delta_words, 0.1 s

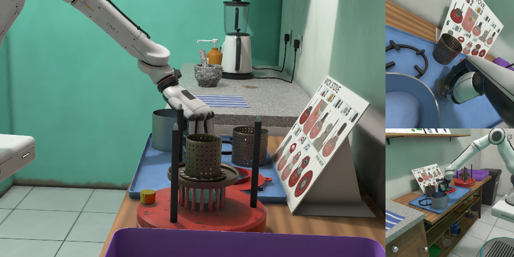R 18 456 1606, 0 100 0, 87 0 -50, 15, tips 22 48 177, 34 85 178, 9 83 178, -14 57 94, -31 55 85. Camera 492, 1 24 97, 100 -3 0

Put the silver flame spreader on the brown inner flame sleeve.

R down 1 tipaway 0 close 9t500506499i500496500m500495500r500500501l501501500
